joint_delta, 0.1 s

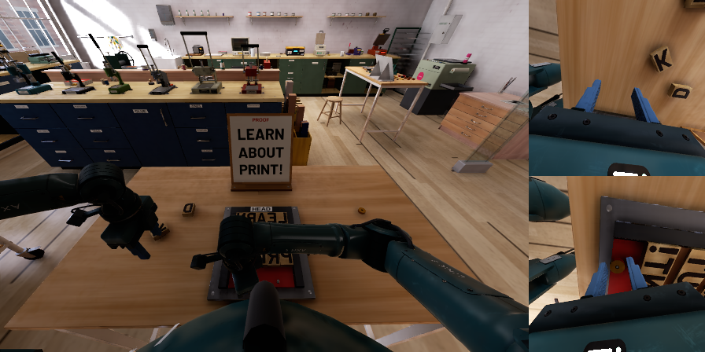R joints 53 6 -83 108 -124 103 165, 287 51 35, 0 0 -100, 93 36 0, 34. L joints 101 72 -114 126 -95 77 -35, 351 294 108, 0 0 -100, 100 2 0, 55. Torso joints 476. Base. Head 0 40. Camera 114 0 533, 77 0 -64, 0 -100 0

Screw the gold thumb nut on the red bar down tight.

R508501492501507493459505 B500500500
